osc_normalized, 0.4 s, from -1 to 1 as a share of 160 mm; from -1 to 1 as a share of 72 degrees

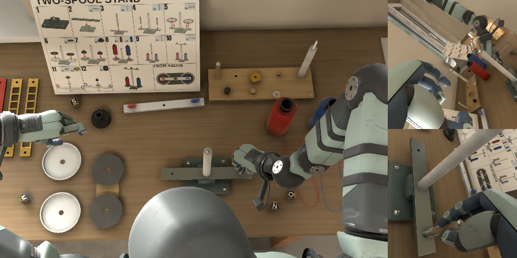R 368 -90 853, 0 0 -100, 72 70 0, 1, tips 9 32 104, 20 43 105, 5 48 105, -9 36 47. L 382 279 1074, 9 -41 -91, -19 89 -42, 28, tips 13 -11 90, 13 -67 91, 5 -36 62, -8 -34 55. Base. Camera 77 30 1935, 35 0 -94, -3 -100 -1

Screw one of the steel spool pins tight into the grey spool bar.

[-0.012, 0.001, -0.007, -0.001, -0.001, 0.071, 1.00, 0.008, 0.002, -0.001, 0.000, 0.000, 0.000, 0.000, 0.000, 0.000, 0.000, 0.000, 0.000, 0.002, -0.002, 0.000, 0.000, 0.000, 0.000, 0.32, 0.000, 0.000, 0.000, 0.000, 0.000, 0.000, 0.000, 0.000, 0.000, 0.000, 0.000, 0.000, 0.000, 0.000, 0.000]
